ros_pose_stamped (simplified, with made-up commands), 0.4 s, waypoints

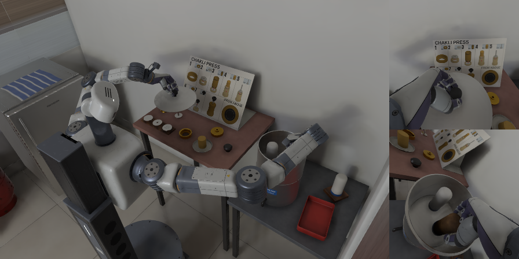R 541 -564 282, -1 0 -100, 71 71 -1, 38, tips 15 10 124, 14 83 125, 6 44 69, -10 41 60, -22 40 55. L 517 48 432, 14 -53 -84, -97 -26 0, 25, tips 15 -26 125, 21 -66 125, 4 -65 126, -12 -58 121, -28 -62 110. Base. Camera -380 -789 1210, 59 48 -65, 57 -82 -8
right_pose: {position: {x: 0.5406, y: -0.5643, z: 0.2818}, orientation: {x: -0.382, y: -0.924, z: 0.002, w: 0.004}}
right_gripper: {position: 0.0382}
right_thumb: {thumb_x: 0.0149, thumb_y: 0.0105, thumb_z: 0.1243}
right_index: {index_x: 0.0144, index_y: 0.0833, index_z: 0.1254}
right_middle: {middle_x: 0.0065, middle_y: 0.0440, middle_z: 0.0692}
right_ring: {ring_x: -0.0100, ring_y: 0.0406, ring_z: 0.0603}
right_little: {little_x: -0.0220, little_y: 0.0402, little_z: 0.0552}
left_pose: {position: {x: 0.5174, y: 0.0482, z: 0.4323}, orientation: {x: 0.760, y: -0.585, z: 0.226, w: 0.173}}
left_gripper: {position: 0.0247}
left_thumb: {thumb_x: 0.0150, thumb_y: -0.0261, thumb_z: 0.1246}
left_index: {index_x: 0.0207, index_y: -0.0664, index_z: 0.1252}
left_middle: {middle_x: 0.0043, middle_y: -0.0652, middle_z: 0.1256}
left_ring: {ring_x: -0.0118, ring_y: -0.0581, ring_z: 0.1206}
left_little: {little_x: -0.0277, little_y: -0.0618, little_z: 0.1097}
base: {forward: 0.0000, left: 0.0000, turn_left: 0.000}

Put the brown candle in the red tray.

right_pose: {position: {x: 0.5412, y: -0.5636, z: 0.2815}, orientation: {x: -0.699, y: -0.715, z: 0.001, w: 0.002}}
right_gripper: {position: 0.0377}
right_thumb: {thumb_x: 0.0152, thumb_y: 0.0106, thumb_z: 0.1243}
right_index: {index_x: 0.0154, index_y: 0.0833, index_z: 0.1254}
right_middle: {middle_x: 0.0065, middle_y: 0.0436, middle_z: 0.0741}
right_ring: {ring_x: -0.0100, ring_y: 0.0402, ring_z: 0.0647}
right_little: {little_x: -0.0209, little_y: 0.0386, little_z: 0.0594}
left_pose: {position: {x: 0.5173, y: 0.0483, z: 0.4330}, orientation: {x: 0.760, y: -0.585, z: 0.226, w: 0.173}}
left_gripper: {position: 0.0101}
left_thumb: {thumb_x: 0.0184, thumb_y: -0.0511, thumb_z: 0.1165}
left_index: {index_x: 0.0202, index_y: -0.0494, index_z: 0.1194}
left_middle: {middle_x: 0.0044, middle_y: -0.0563, middle_z: 0.1221}
left_ring: {ring_x: -0.0127, ring_y: -0.0581, ring_z: 0.1206}
